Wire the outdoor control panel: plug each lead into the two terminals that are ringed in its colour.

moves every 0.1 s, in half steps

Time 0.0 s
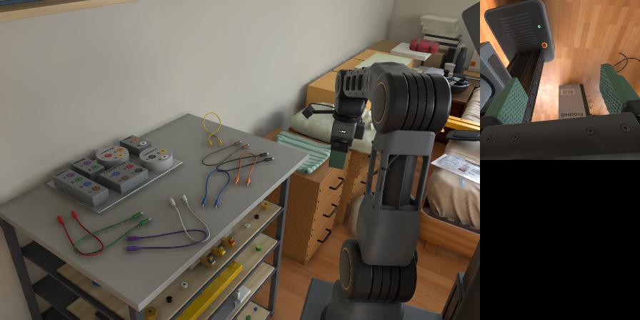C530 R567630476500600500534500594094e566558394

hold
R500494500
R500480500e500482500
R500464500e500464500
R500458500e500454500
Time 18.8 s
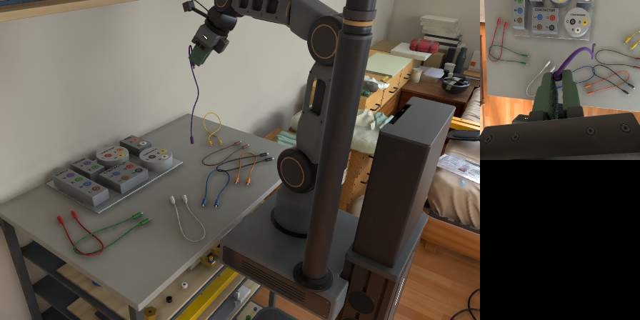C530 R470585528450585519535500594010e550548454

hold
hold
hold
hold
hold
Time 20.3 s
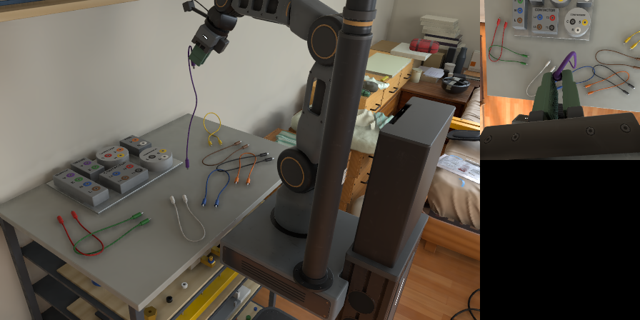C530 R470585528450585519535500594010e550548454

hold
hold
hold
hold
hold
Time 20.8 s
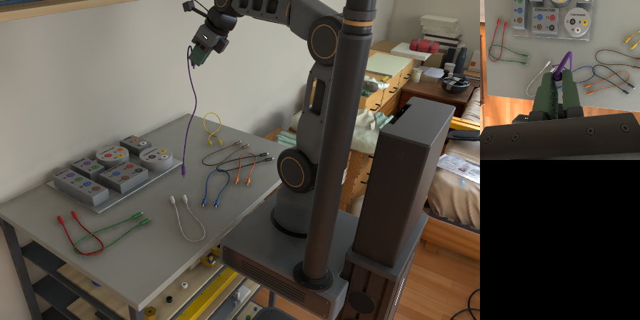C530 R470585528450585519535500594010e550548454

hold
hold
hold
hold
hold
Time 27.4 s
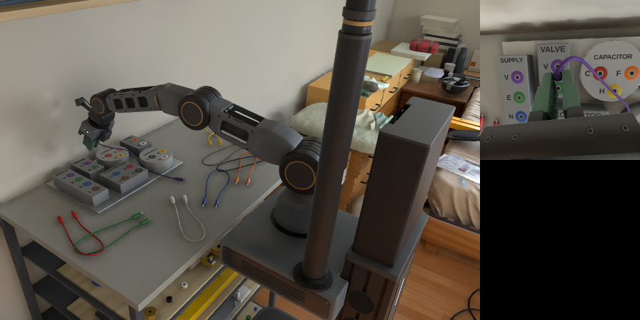C530 R379665543454586523545500589010e477606495

R475526507
R492512503
hold
hold
hold
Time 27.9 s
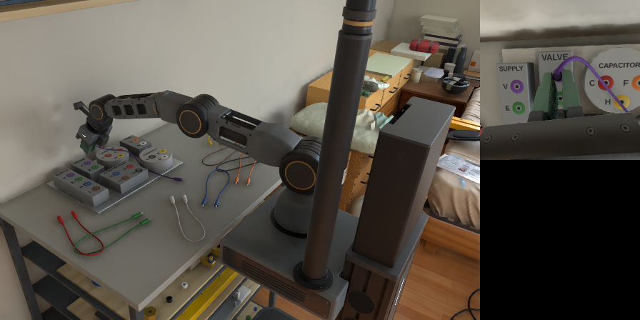C530 R377668544452585524545500589010e475611495

hold
R499516497
R500534494
R500538494
R500524496
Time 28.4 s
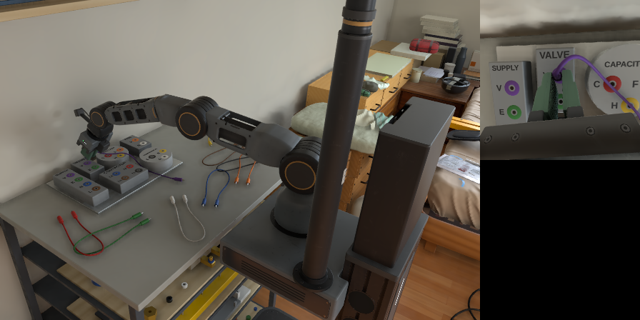C530 R377673543452585524545500589010e475613495

R501514498
R501512498
R500510500
R500510500
hold
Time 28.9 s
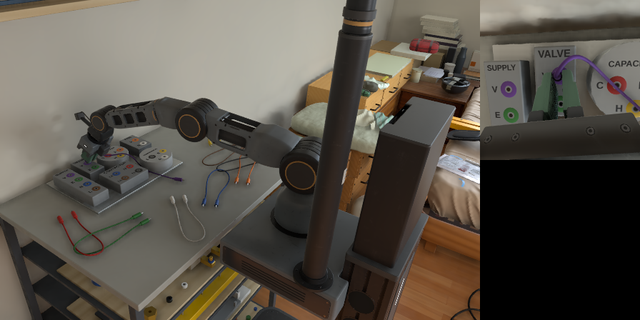C530 R377676542452585524545500589010e475614495

R503506499
hold
hold
hold
R503508499
R503514499
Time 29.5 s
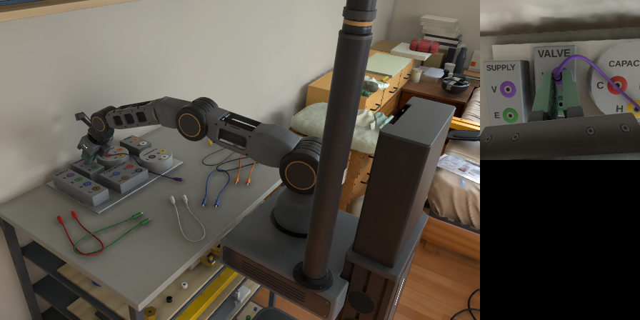C530 R377676542452584524545500589010e475614494

R502518501
R502522501
R502526501
R503530499
R503532499
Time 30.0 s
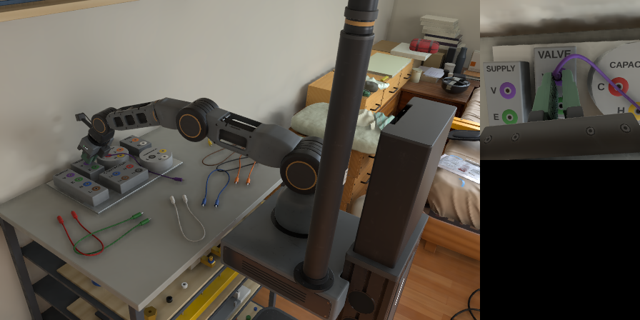C530 R376677542450583525545500589010e475614494

R504534500
hold
hold
R505536498
R505540498
R505544498
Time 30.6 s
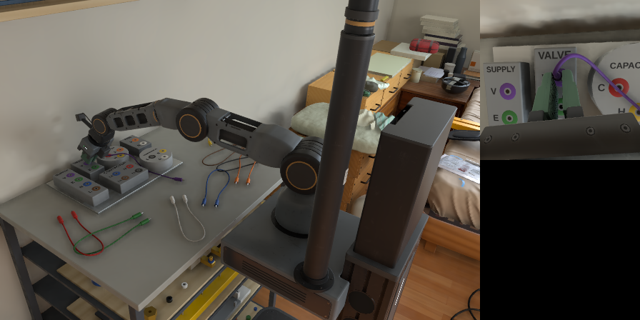C530 R376677542449582525545500589010e475614494

hold
R508544497
R508544497
R508544497
R508544497
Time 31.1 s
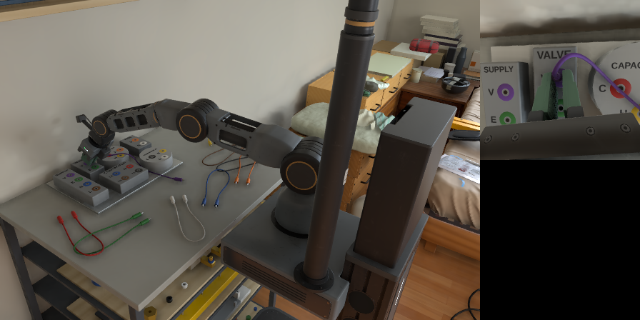C530 R376678542449582525545500589011e475615494

R507542499497500492500
hold
R507540499
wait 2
R507542499
R508546497
R508552497
R508554497
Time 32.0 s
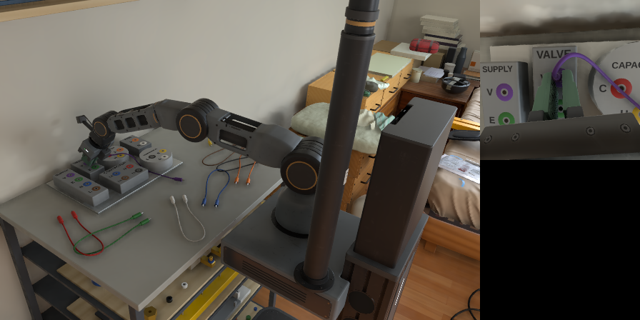C530 R376679542449582526545500589010e475614494

R508556497
R508558497
R508558497494500489500
hold
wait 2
R508536497
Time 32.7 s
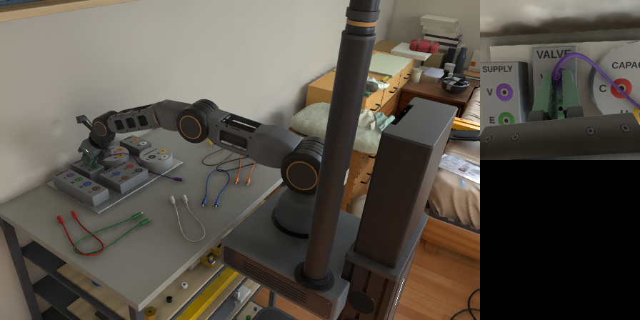C530 R376679542449582526545500589010e475615494

R507518499
R507514499
hold
R505514498
hold
R505514498498500495510
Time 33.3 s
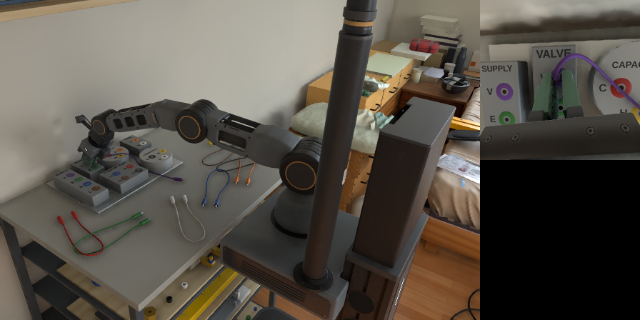C530 R376679542451584524545500589010e475615494

R505512498498500495507
R505510498
hold
hold
R504502502497500497500
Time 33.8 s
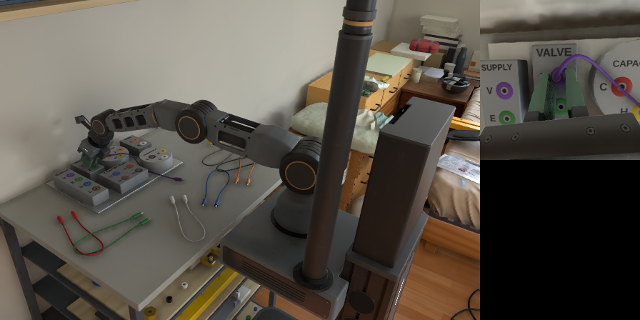C530 R377679542452585524545500589017e474616494

R504494502498500495500
R502484501498500495500
R500476500498500495500
R500478500498500495500
R499482502497500497500
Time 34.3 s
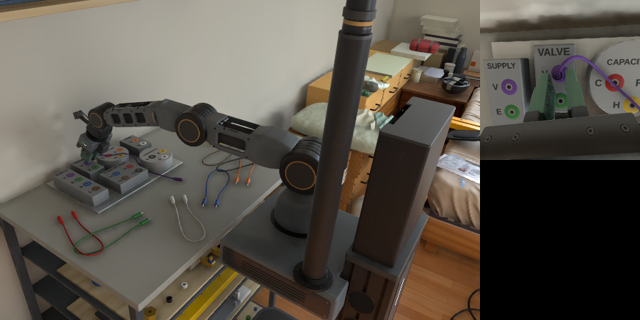C530 R377675542456587522545500589017e474618495

R499488502
R500494500
hold
hold
R500500500500500500483
hold
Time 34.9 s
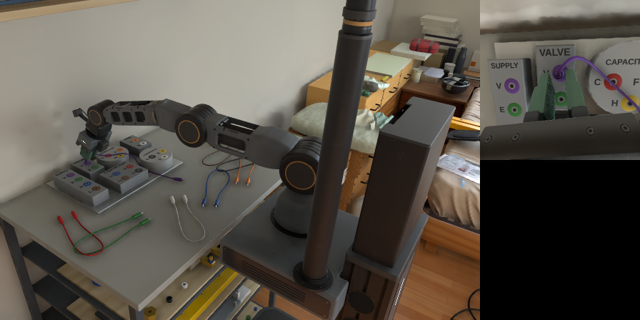C530 R377673542456587521545500589017e474619495

hold
hold
hold
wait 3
R500504500
R500510500
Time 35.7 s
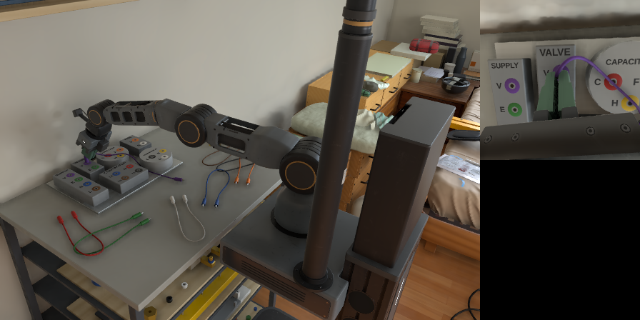C530 R377673542456587521545500589003e474619495

R502516501
R502522501
R502524501
R503528499
R503530499
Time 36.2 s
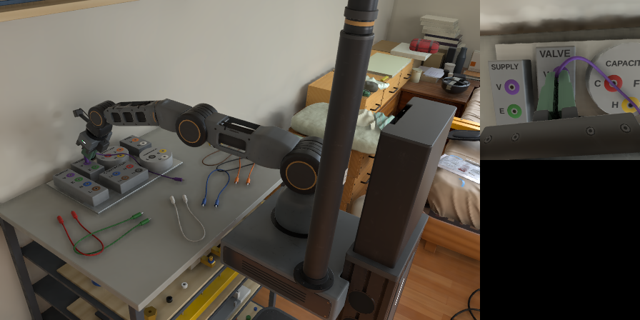C530 R377673542454586522545500589003e474618495

hold
R505530498
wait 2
R505532498
R505534498
R505536498
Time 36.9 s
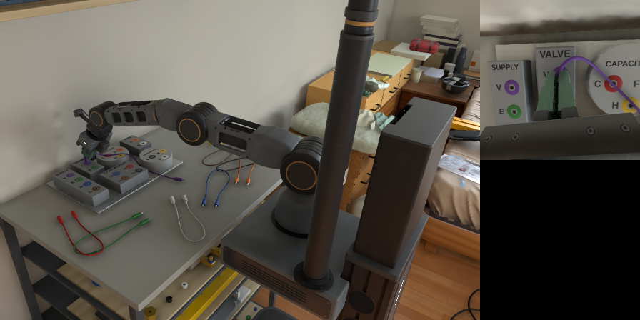C530 R377673543454586523545500589003e474617495

R505538498498500495500
R505540498
hold
hold
R503538497498500495500
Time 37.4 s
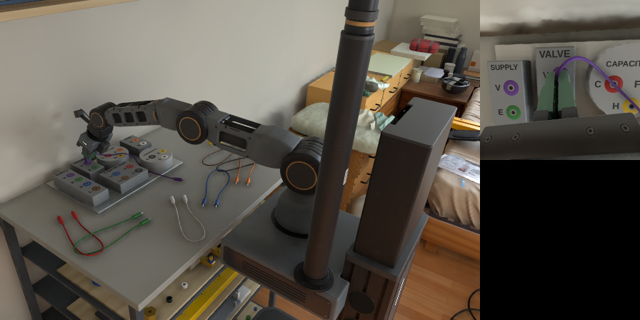C530 R377674543453585523545500589003e475616495

hold
hold
hold
R505540498
R505542498
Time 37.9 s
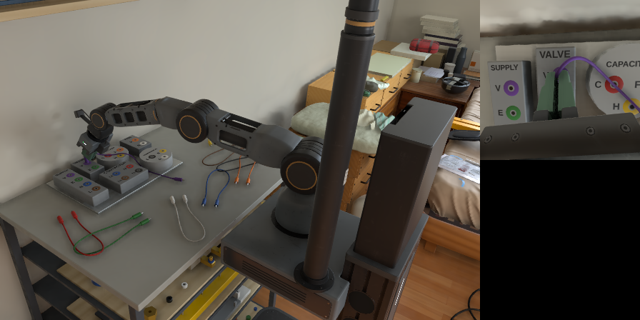C530 R377674542452585524545500589003e475615495

R506544496
R506546496
R505546498496500494500
R505548498
R505548498497500492500
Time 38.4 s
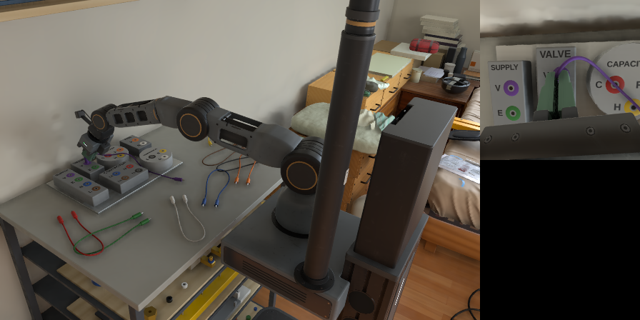C530 R377674542451584524545501590003e475614495

hold
hold
R505526498
R505506498
R504498500
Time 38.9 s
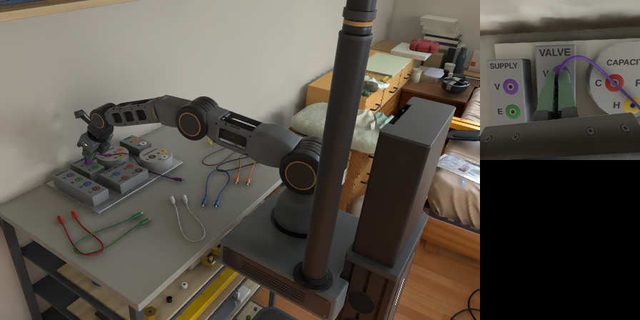C530 R377674542454586523545500590003e475613494

R502494501
R500494500500500500500
hold
hold
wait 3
R500494500
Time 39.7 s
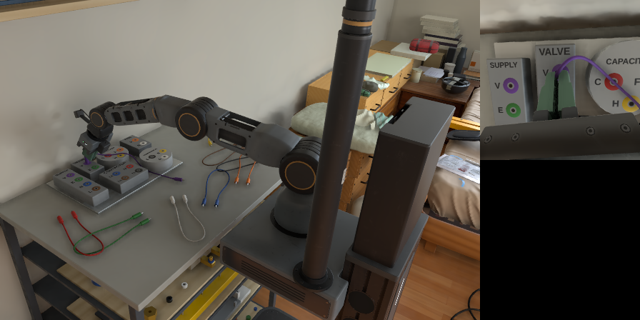C530 R377674542454586523545500590003e475613494

R500492500
hold
hold
R500494500501500503517
hold
hold
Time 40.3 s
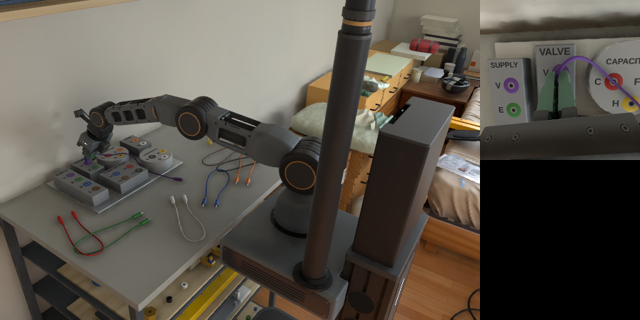C530 R377674542454586523545500590003e475613494

hold
hold
hold
R502502501
R503490499
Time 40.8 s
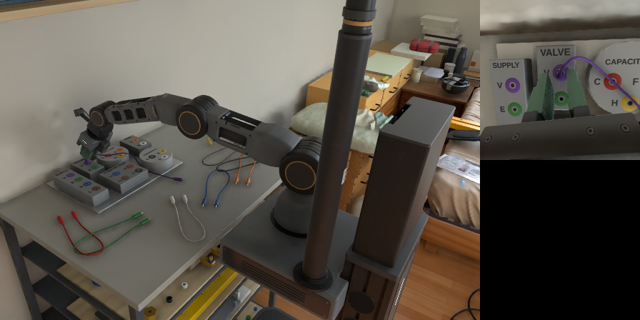C530 R377673542454586523545500590020e475612494

R507474499499500497500
R526454495499500493500
R551444493499498487511
R588454491494494472500
R620476493491490453500
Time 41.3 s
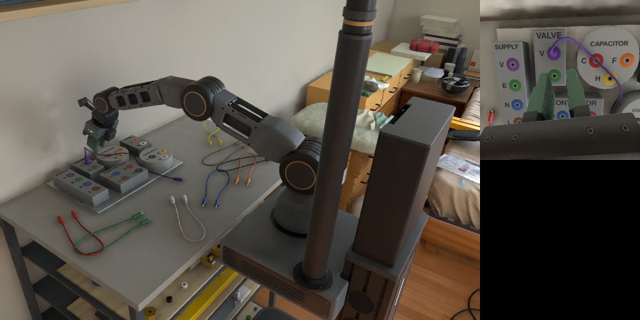C530 R388662541463590521543497590020e480596493

R639498495488488441500
R641512493486486436500
R639520493483484432500
R640524495480484429500
R640526495474488431500
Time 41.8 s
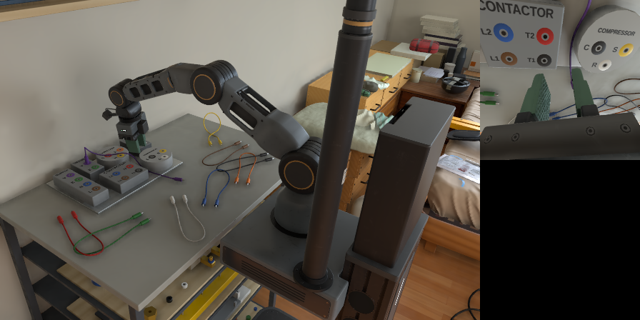C530 R424664540515599507526489596031e485588495

R639530493471492434500
R622532494474498444500
R600534494478500454500
R566534497484502472500
R533530499
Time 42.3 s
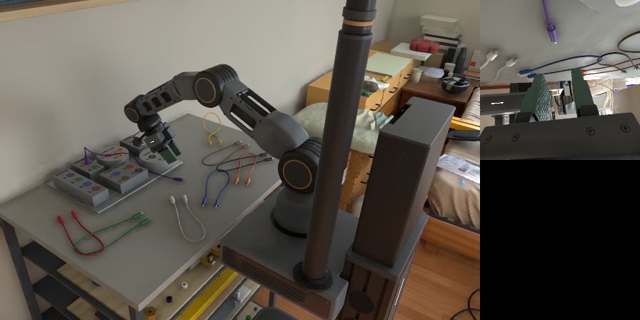C530 R452672538556582489520500598031e486593501

R511518500
R503508499501500498500
hold
R500500500
R498500499500498500500
